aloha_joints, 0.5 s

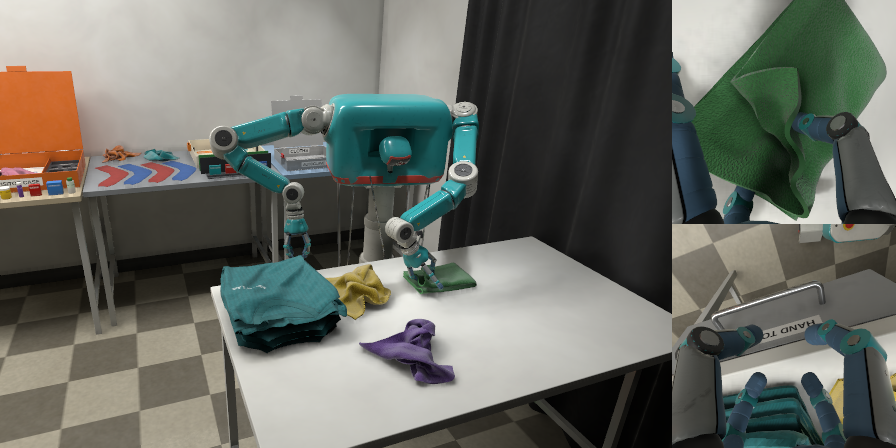R joints 17 82 -72 138 26 -57 38, 218 -345 848, 21 5 -98, 74 64 19, 50, tips 0 -32 123, 32 0 123, 0 32 123, -31 0 123. L joints 66 -2 -89 52 68 -100 -8, 388 71 834, -12 55 -83, -15 82 56, 25, tips 0 17 123, 96 0 109, 0 -21 123, -96 0 109. Torso joints 555. Base. Camera 1773 -472 1615, -91 15 -39, 15 99 3
[1.149, -0.029, -1.551, 0.905, 1.182, -1.751, -0.143, 0.19, 0.000, 0.017, 0.123, 0.096, 0.000, 0.109, 0.000, -0.021, 0.123, -0.096, 0.000, 0.109, 0.300, 1.426, -1.265, 2.404, 0.455, -0.988, 0.670, 0.40, 0.000, -0.032, 0.123, 0.032, 0.000, 0.123, 0.000, 0.032, 0.123, -0.031, 0.000, 0.123, 0.555, 0.000, 0.000, 0.000]

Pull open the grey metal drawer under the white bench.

[1.150, -0.036, -1.549, 0.895, 1.182, -1.751, -0.147, 0.24, 0.000, 0.022, 0.123, 0.097, 0.000, 0.108, 0.000, -0.022, 0.123, -0.097, 0.000, 0.109, 0.300, 1.426, -1.265, 2.404, 0.455, -0.988, 0.670, 0.40, 0.000, -0.032, 0.123, 0.032, 0.000, 0.123, 0.000, 0.031, 0.123, -0.032, 0.000, 0.123, 0.555, 0.000, 0.000, 0.000]
